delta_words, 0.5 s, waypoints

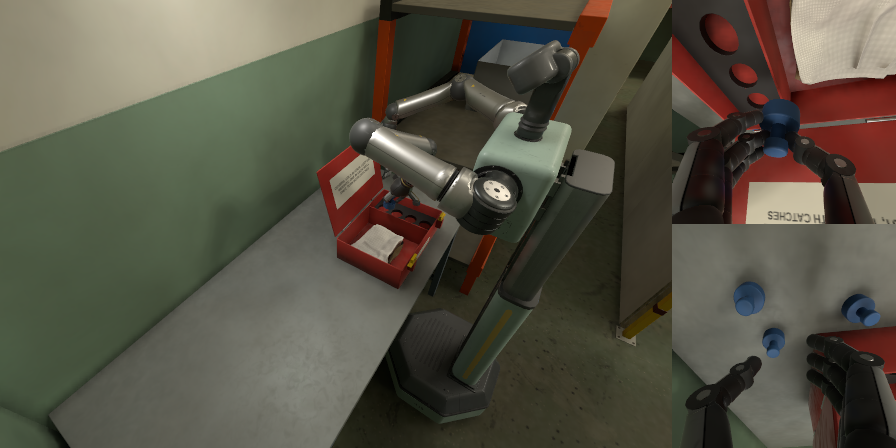R 197 882 1291, -16 96 -24, 81 -1 -58, 51, tips 0 -35 145, 23 34 146, 0 34 146, -23 34 146. L 215 818 1019, -30 87 40, -79 0 -61, 13, tips 0 9 144, 23 -32 147, 0 -22 145, -23 -30 146. Base. Camera 1016, -1 69 73, 100 1 0

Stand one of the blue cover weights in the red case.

R left 41 down 35 near 18 tipnear 4 tipleft 3 open 1t500500500i500500500m500500500r500500500 L right 5 down 30 away 86 tipaway 1 ccw 16 tipright 1 close 13t500491496i500502499m500512496r500499500 B500500500
